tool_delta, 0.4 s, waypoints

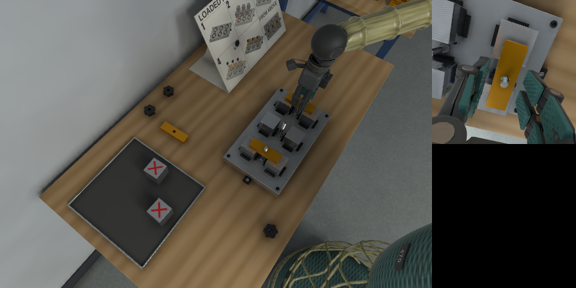R 300 763 578, 0 100 0, 59 0 81, 46. Base. Camera 855, 2 88 47, 100 -2 0

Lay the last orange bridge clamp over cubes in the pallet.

R567439480500500501500 B501500500
